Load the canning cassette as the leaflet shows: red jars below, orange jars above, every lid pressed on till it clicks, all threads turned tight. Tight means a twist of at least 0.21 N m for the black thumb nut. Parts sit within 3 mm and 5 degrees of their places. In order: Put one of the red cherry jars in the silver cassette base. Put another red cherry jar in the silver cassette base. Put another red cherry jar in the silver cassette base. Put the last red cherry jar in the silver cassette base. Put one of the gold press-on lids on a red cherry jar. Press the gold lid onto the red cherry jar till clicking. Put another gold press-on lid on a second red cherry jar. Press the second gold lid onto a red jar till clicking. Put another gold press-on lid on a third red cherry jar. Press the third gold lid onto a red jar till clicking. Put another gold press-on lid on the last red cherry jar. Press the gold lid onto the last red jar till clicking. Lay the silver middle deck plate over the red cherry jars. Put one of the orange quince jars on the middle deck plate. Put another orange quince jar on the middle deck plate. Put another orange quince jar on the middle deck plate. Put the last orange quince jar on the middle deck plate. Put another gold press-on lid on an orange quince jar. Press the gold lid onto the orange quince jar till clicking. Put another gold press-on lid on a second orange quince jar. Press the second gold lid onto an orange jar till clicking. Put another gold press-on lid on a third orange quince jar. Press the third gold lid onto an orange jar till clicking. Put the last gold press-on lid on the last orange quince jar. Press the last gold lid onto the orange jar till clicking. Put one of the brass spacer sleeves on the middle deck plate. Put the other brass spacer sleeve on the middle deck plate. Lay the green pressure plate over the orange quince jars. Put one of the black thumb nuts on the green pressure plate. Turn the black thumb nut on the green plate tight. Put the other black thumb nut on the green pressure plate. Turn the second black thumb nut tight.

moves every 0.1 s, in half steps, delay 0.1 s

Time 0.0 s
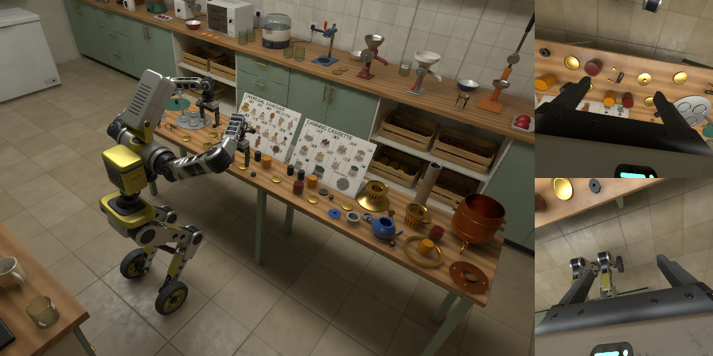C539 R473746583500600500576500435110e460693512 L429740664500600500424500565110e359697673

hold
R500494500 L500494500
R500482500e500482500 L500482500e500482500
R500464500e500464500 L500464500e500464500
R500452500e500454500 L500452500e500454500
R500446500e498452500 L500446500e500452498
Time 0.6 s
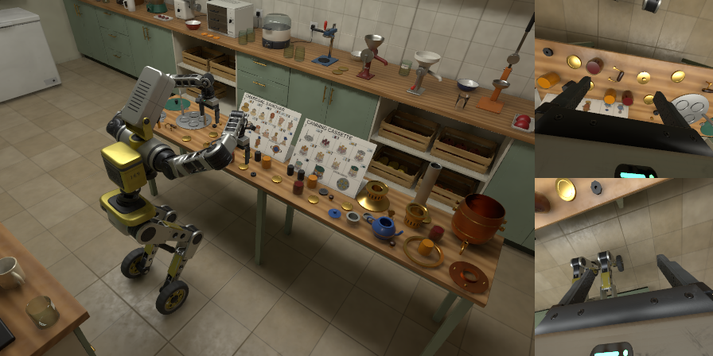C539 R473739583500600500576500435110e460687512 L429733664500600500424500565110e359690672

R500448500e498454500 L500448500e500454498
R500456500e500458500 L500456500e500458500
R500464500e500460500 L500464500e500460502
R500474500e502462498 L500474500e500462504
R500488500 L500488500
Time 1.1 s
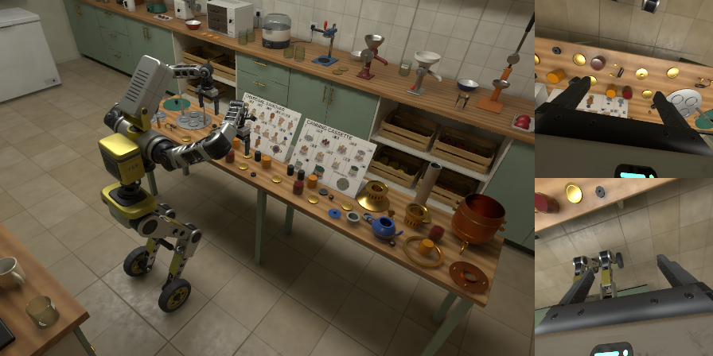C539 R473728583500600500576500435110e460675512 L429722664500600500424500565110e359679672

hold
hold
hold
hold
L480512494500500500461
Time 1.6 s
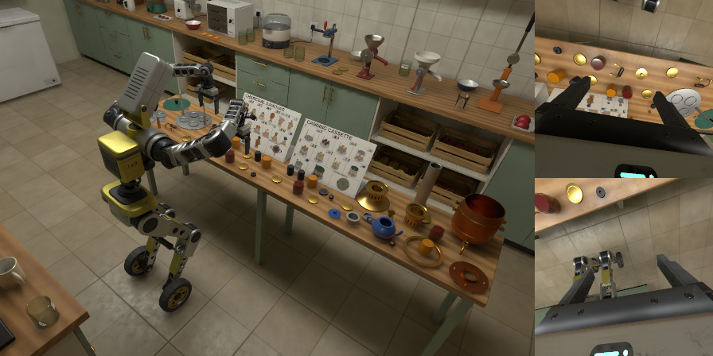C539 R473728583500600500576500435110e460675512 L429722664500600500424500565110e359678673

L459528488
L439544486
L429556483
L425566481
L427572481
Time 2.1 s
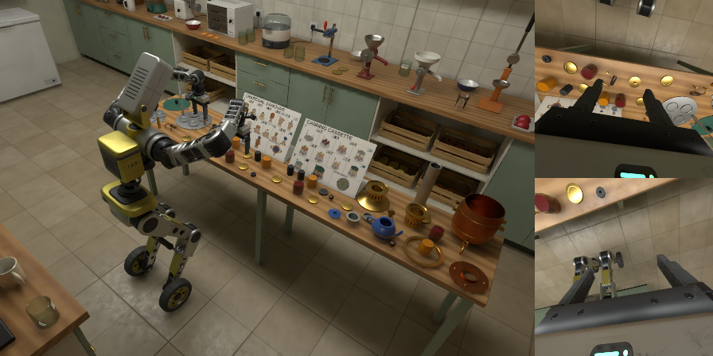C539 R473728583500600500576500435110e460675512 L414734660500600500424500565071e345682681

L433580482e451522526
L439584484e460524520
L445586485e466530519
L451590487e474534518
L455590488
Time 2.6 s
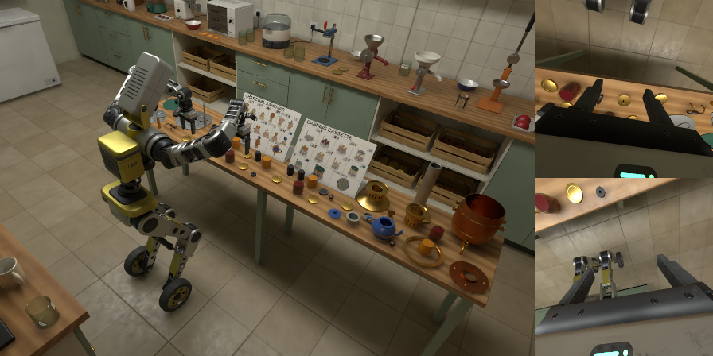C539 R473728583500600500576500435110e460675512 L398757656500600500424500565071e334689687

L461588490
L474572494
L486552497
L494528497
hold
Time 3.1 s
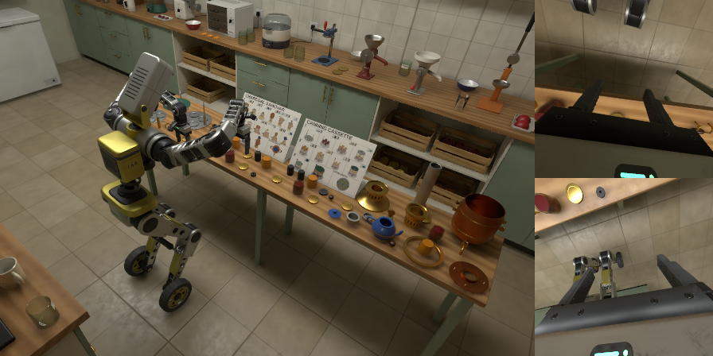C539 R473728583500600500576500435110e460675512 L392774654500600500424500565071e333697690

hold
hold
B502500496
B509500485
B519500470
R502502500 B529499455
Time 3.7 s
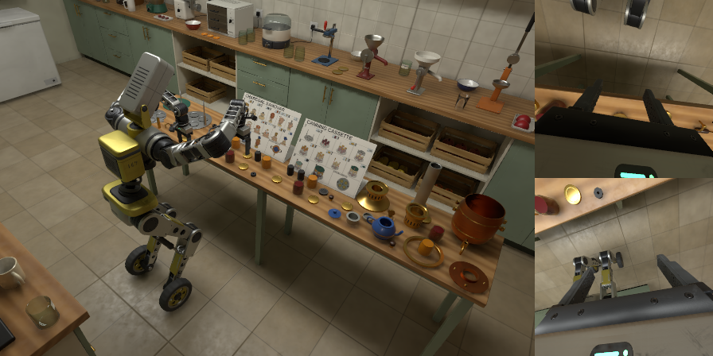C539 R476728581500600500573500432110e460675511 L397773655500600500427500568071e340697693

B537498443
R502500498 L502500500 B542497434
B544497429
L502500498 B545497428
B543497432
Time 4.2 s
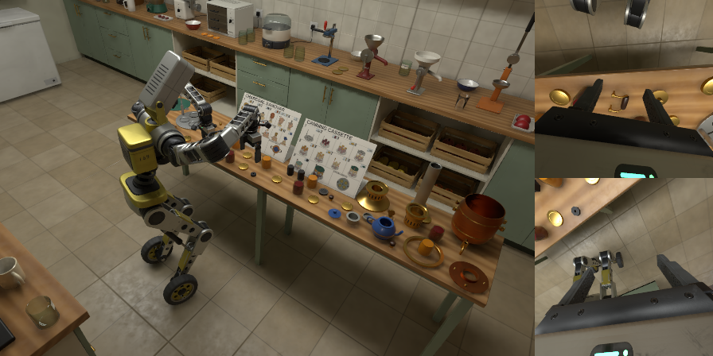C539 R491728567500600500554500416110e458675502 L433774658500600500446500584071e386697709

B538498439
B530498450
B522499464
L498500502 B513500480
R498500502 L498500502
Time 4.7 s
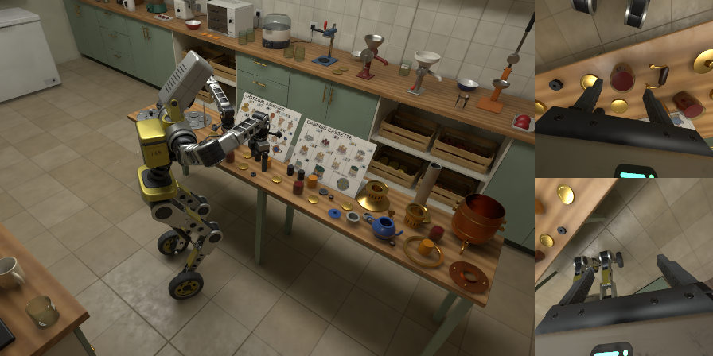C539 R499728555500600500540500408110e456675497 L457774655500600500460500592071e419697712

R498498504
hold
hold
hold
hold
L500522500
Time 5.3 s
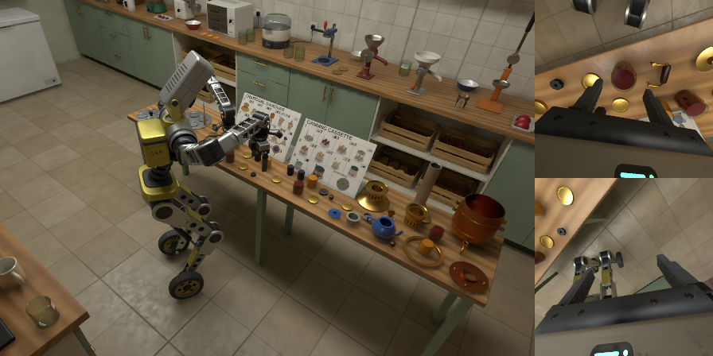C539 R499728556500600500540500408110e456674497 L456774655500600500460500592071e419697712

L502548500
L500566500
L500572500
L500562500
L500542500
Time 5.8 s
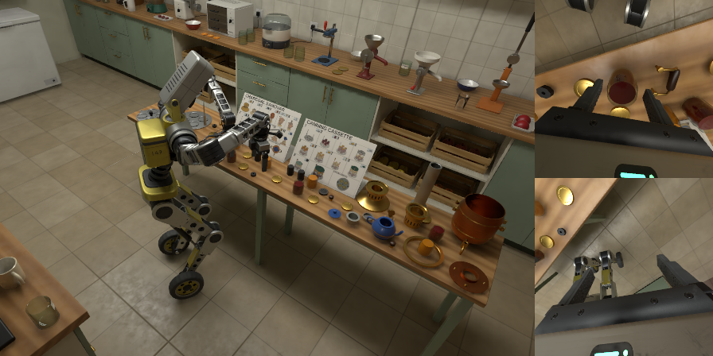C539 R499728556500600500540500408110e456674497 L456788655500600500460500592071e423706712

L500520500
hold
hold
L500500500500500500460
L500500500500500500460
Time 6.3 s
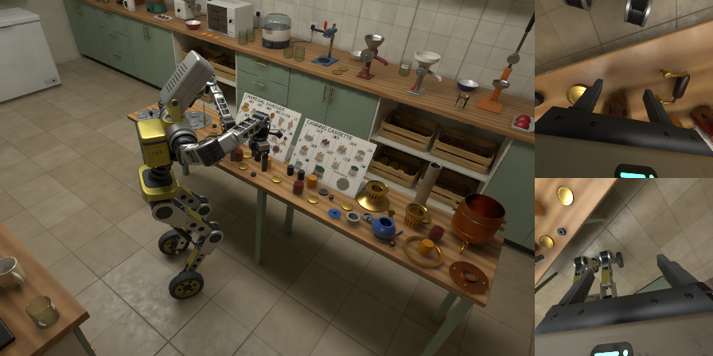C539 R499728556500600500540500408110e456674497 L457792655500600500460500592070e423707712

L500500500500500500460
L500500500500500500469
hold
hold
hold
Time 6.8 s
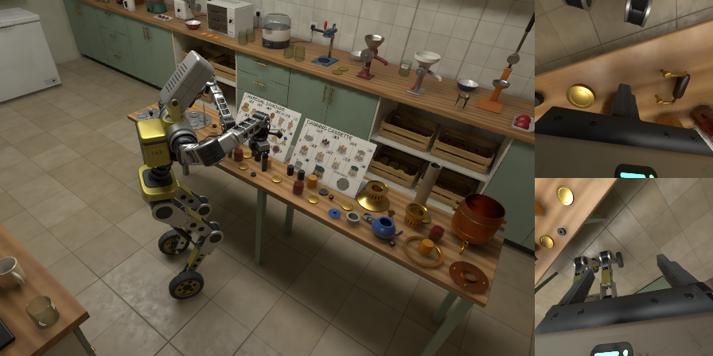C539 R499728556500600500540500408110e456674497 L457792655500600500460500592000e423707712

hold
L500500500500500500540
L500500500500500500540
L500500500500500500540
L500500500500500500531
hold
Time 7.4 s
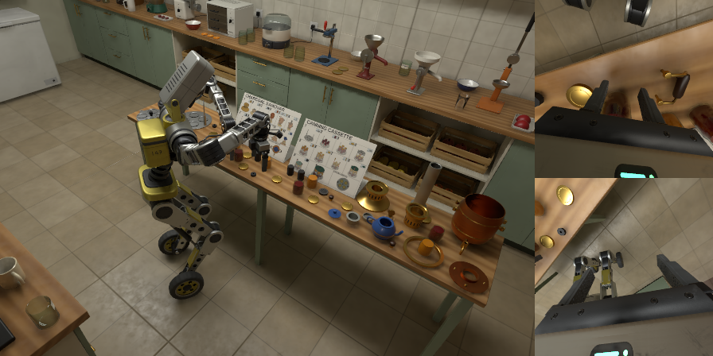C539 R499728556500600500540500408110e456674497 L457792655500600500460500592071e423707712

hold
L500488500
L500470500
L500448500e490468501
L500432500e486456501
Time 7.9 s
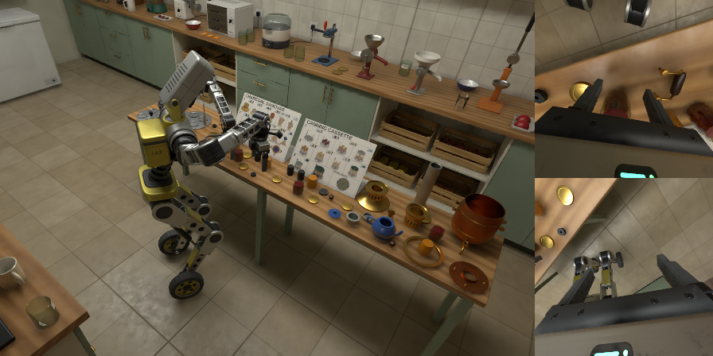C539 R499728556500600500540500408110e456674497 L457786655500600500460500592071e422704712

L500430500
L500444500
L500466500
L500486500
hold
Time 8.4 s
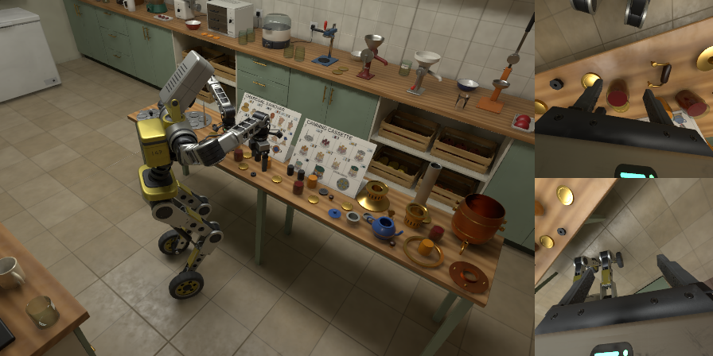C539 R499728556500600500540500408110e456674497 L456774655500600500460500592071e419697713

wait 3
L500500500
hold
hold
L510490503500496500500
L523484508500492500500
L541498514500486500500
L550518519500480500500
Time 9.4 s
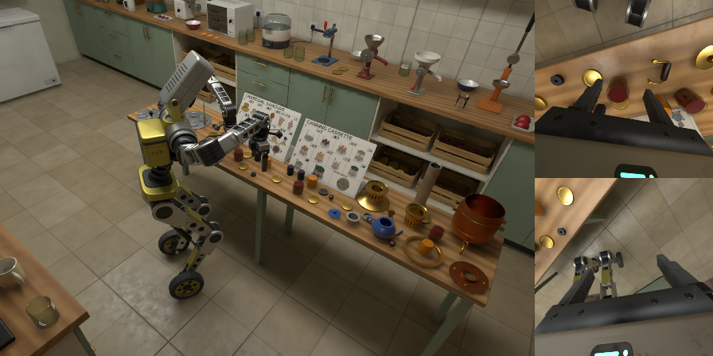C539 R499728556500600500540500408110e456674497 L460772656500600500456500590071e420697712

L547526516500482500500
L533520511500488500500
L518512506500494500500
hold
hold
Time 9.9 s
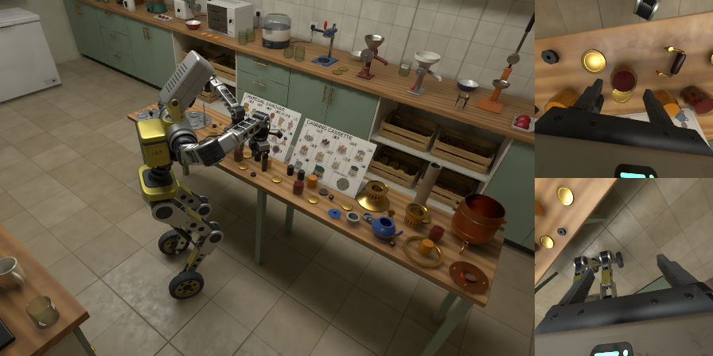C539 R499728556500600500540500408110e456674497 L469776659499600500446500584071e423700710

hold
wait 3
L500518500
L498540500
L498556502e510522497
L500560500500498498500e510522497
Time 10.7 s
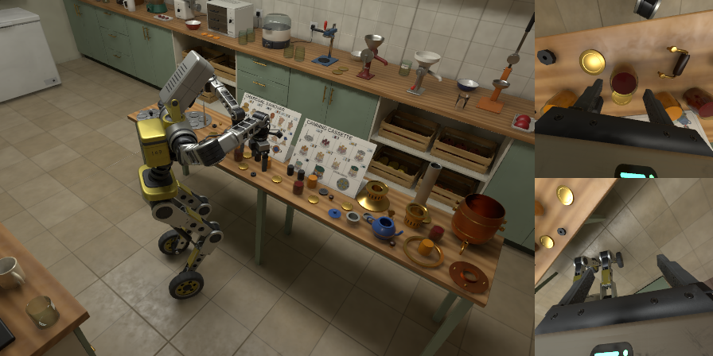C539 R499728556500600500540500408110e456674497 L468782659500600500446500584071e424703710

L500550500
L500536500
L500518500
hold
L500500500
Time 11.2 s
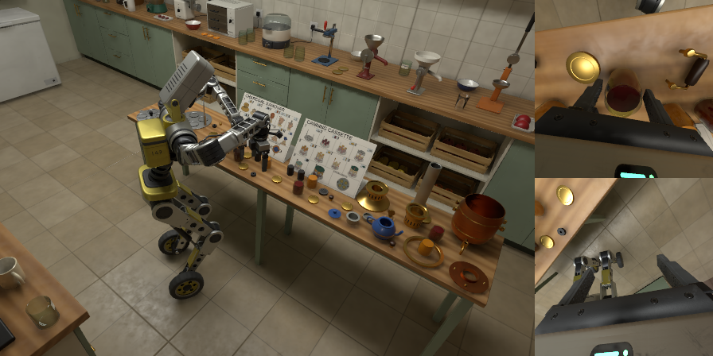C539 R499728556500600500540500408110e456674497 L468792659500600500445500584071e426707709

L500500500500500500460
L500500500500500500460
L500500500500500500460
L500500500500500500490
L500500500500500500490
L500500500500500500490
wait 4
L500474500
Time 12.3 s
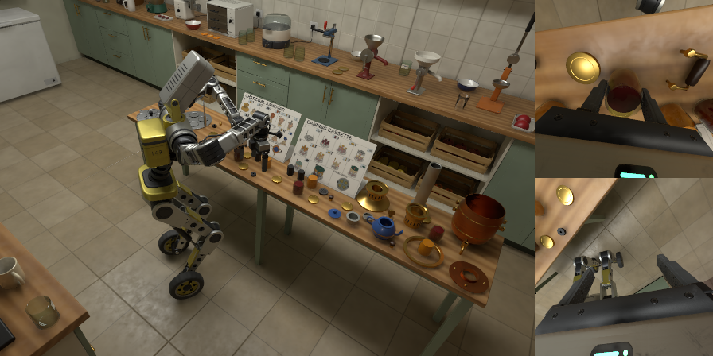C539 R499728556500600500540500408110e456674497 L468792659500600500445500584057e426707709

L500444500
L502414500
L500398504
L498392518500496500500e467446509
L497396534500492500500e459452512
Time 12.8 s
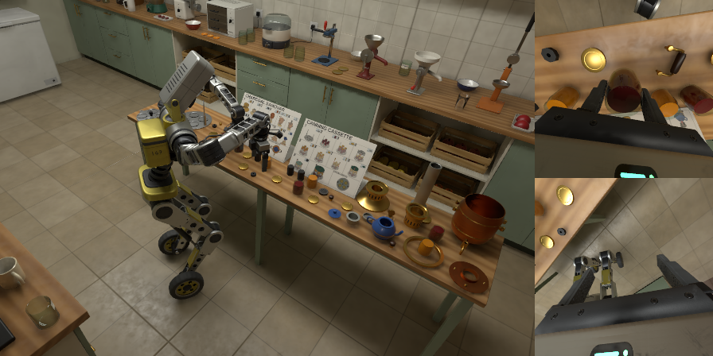C539 R499728556500600500540500408110e456674497 L468770661501600500445500583057e420696711

L495412558500486502500e448466521
L493430580500480502500e439484528
L491450596500476500500e435494530
L490464604500474500500e437500526
L490468606500474500500
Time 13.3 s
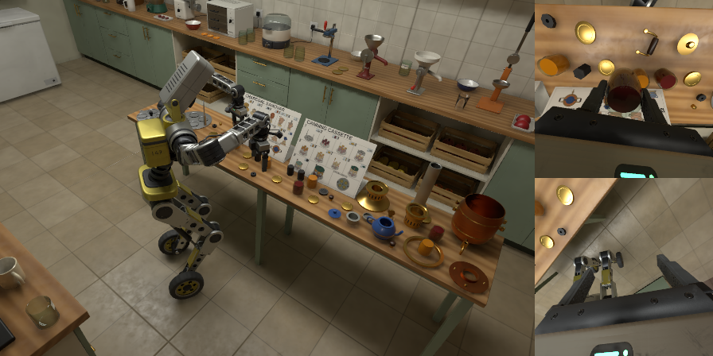C539 R499728556500600500540500408110e456675497 L466753682500600499430500572057e404692718

L492470608502474500500
L490470608502474500500
L490470606502474500500
L486472605500472500500e465502509
L480476607500472500500e465502507
